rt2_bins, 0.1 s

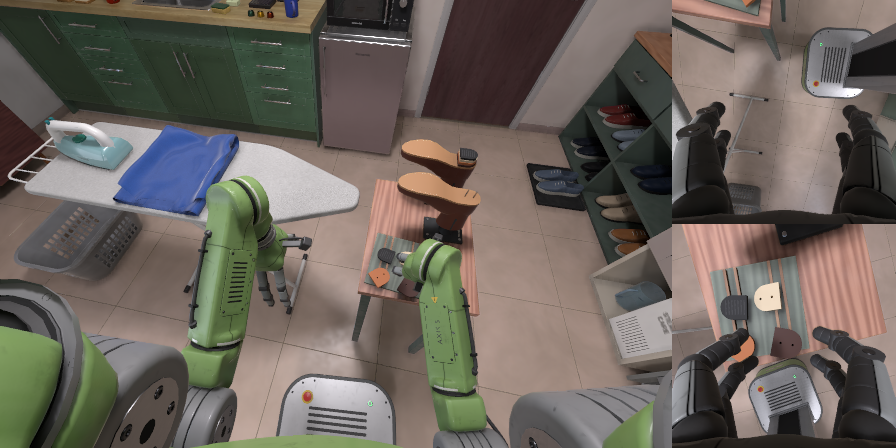R 435 -183 115, 35 -10 -93, -34 -94 -2, 71, tips 18 -47 147, 18 40 147, -18 40 147, -18 -40 147. L 361 151 226, 3 -13 -99, -100 -2 -3, 126, tips 18 74 147, 18 -74 147, -18 -74 147, -18 74 147. Base. Camera 102 7 813, 56 5 -83, 9 -100 0

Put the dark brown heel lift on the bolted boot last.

0 129 128 126 121 116 121 109 128 128 128 128 128 128 128 128 128 128 128 128 128 128 128 128 128 128 0 128 128 128 128 128 128 128 128 128 128 128 128 128 128 128
